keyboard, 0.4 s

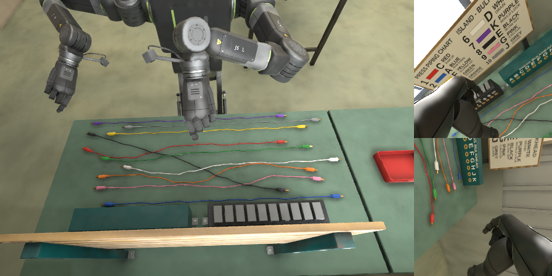R -540 568 490, -69 69 -21, 27 -2 -96, 51, tips 15 0 125, 15 88 125, 6 43 75, -10 40 66, -21 39 60. L -43 485 321, 6 100 -1, -3 1 100, 51, tips 15 0 125, 15 -88 125, 6 -44 74, -10 -40 67, -21 -39 60. Base. Camera 809, -3 87 50, 100 3 0

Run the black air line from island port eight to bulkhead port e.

R> f18 s1 e5 x25 thumb 0 12 1 index 0 -16 0 L> d49 f32 s14 k1 e2 l7 x25 thumb 0 -12 1 index 0 16 0
